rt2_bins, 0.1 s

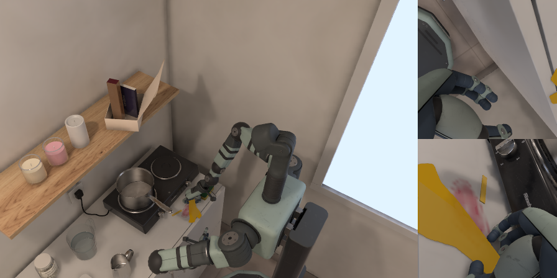R 476 -111 798, 1 0 -100, 74 67 0, 19, tips 14 18 91, 14 60 91, 5 38 52, -8 36 47. L 319 -7 808, 33 -94 -8, 3 -8 100, 29, tips 13 -18 105, 20 -60 105, 5 -60 105, -9 -34 55. Camera -161 812 2466, 36 -59 -73, -84 -55 4

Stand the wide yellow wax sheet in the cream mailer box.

0 127 131 128 128 128 142 244 128 128 128 128 128 128 128 128 128 128 128 128 128 128 128 128 128 128 161 128 128 128 128 128 128 128 128 128 128 128 128
